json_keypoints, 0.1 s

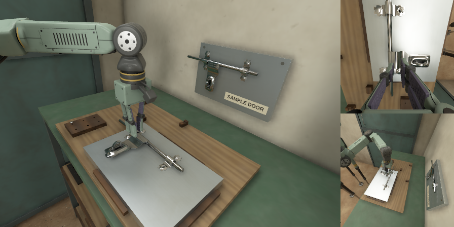R 637 113 98, 1 0 -100, -100 -8 -1, 16. Camera 423 -295 406, 56 66 -49, 78 -62 6
{"arm": {"points": [636.3, 112.8, 218.4, 655.3, 114.1, 98.6, 619.2, 111.3, 98.3]}}

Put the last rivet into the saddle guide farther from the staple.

{"arm": {"points": [604.1, 168.2, 218.4, 622.0, 169.8, 98.5, 586.4, 167.0, 98.4]}}
